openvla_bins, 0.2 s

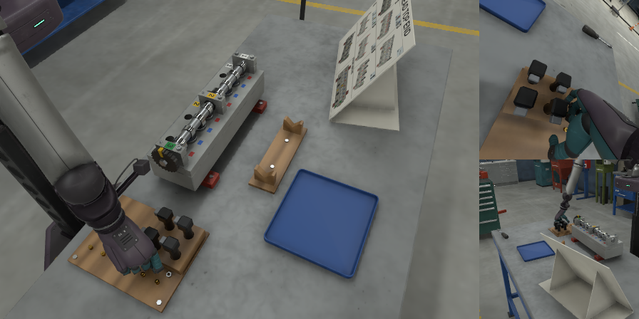R -206 200 736, -16 47 87, 71 67 -23, 36, tips 15 12 113, 15 82 113, 6 43 74, -10 40 66, -22 39 59. Base. Camera 1568, -5 -64 -76

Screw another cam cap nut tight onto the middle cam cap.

128 129 129 128 128 128 96 128 128 128 128 128 128 128 128 128 128 128 128 128 128 128 128 128 128
